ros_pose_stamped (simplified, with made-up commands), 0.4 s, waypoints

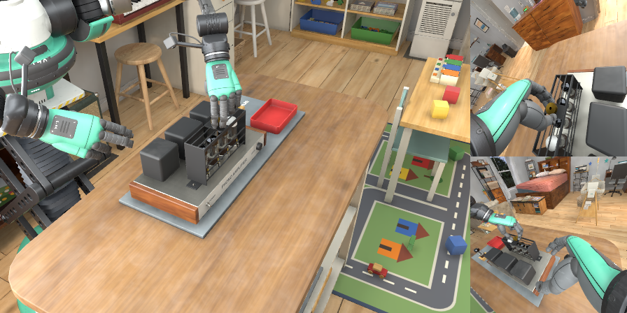R 489 -94 261, -21 68 -70, 96 30 0, 69, tips 15 5 124, 24 89 126, 6 89 125, -10 40 66, -22 39 59. L 553 169 187, -1 1 -100, -76 65 1, 18, tips 14 -29 125, 24 -63 126, 6 -61 125, -10 -40 61, -20 -39 55. Base. Camera 1110 -512 738, -47 64 -60, 81 59 0
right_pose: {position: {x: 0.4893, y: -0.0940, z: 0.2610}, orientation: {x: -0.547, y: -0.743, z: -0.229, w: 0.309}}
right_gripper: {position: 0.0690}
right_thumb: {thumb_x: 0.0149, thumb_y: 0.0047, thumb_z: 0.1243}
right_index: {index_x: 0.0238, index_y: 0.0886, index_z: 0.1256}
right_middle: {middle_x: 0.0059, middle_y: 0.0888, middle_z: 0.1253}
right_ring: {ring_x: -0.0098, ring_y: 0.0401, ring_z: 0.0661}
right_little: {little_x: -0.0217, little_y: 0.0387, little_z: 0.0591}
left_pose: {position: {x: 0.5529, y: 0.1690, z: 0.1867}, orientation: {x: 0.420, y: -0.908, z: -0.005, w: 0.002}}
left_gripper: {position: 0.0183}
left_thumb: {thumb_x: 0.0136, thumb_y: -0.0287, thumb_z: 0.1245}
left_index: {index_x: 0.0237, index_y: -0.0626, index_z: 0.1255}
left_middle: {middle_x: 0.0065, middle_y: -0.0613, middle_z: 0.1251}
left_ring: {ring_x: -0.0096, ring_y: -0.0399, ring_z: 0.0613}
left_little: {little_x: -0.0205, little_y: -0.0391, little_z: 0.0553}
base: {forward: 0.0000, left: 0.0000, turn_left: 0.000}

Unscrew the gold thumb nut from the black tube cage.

right_pose: {position: {x: 0.4895, y: -0.0943, z: 0.2610}, orientation: {x: -0.547, y: -0.743, z: -0.229, w: 0.308}}
right_thumb: {thumb_x: 0.0151, thumb_y: 0.0053, thumb_z: 0.1244}
right_index: {index_x: 0.0238, index_y: 0.0888, index_z: 0.1256}
right_middle: {middle_x: 0.0060, middle_y: 0.0886, middle_z: 0.1253}
right_ring: {ring_x: -0.0104, ring_y: 0.0402, ring_z: 0.0666}
right_little: {little_x: -0.0214, little_y: 0.0392, little_z: 0.0600}
left_pose: {position: {x: 0.5527, y: 0.1686, z: 0.1872}, orientation: {x: 0.749, y: -0.663, z: -0.004, w: 0.001}}
left_gripper: {position: 0.0041}
left_thumb: {thumb_x: 0.0176, thumb_y: -0.0417, thumb_z: 0.1216}
left_index: {index_x: 0.0226, index_y: -0.0566, index_z: 0.1235}
left_middle: {middle_x: 0.0055, middle_y: -0.0562, middle_z: 0.1230}
left_ring: {ring_x: -0.0096, ring_y: -0.0408, ring_z: 0.0567}
left_little: {little_x: -0.0209, little_y: -0.0402, little_z: 0.0521}
base: {forward: 0.0001, left: 0.0003, turn_left: 0.000}
